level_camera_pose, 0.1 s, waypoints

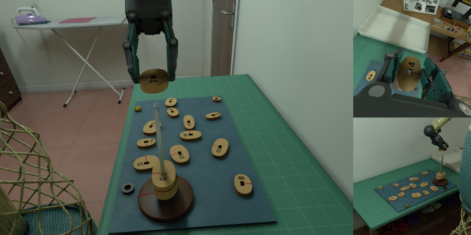R -48 142 384, 4 71 -71, -100 0 -5, 50. Camera 498, -3 54 84, 100 5 0
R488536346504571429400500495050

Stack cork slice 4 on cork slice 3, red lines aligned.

R488550346504571429400500495045
